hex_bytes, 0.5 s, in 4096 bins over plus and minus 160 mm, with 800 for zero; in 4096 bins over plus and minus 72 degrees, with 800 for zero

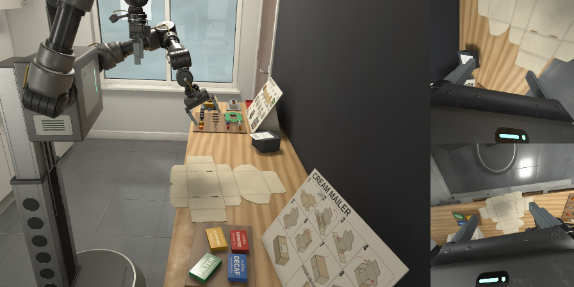R -270 215 1212, 0 100 0, -11 0 99, 110. L -18 504 1413, 49 87 6, -86 50 -11, 110. Base. Camera 746, 2 41 91, 100 -4 0

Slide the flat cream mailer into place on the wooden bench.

6A67299DB8017B98D535880083695C8008008005D1800800800
